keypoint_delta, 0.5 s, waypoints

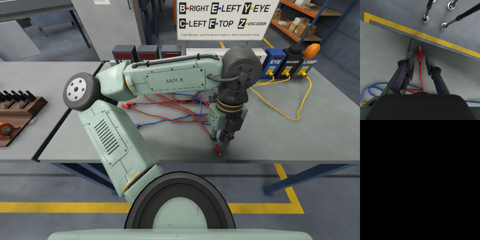R 129 384 212, 4 99 -14, -95 0 -30, 28. Base. Head 0 52. Camera 428, 0 78 62, 100 0 0

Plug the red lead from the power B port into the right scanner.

R498523502501499503501500502 B500500500
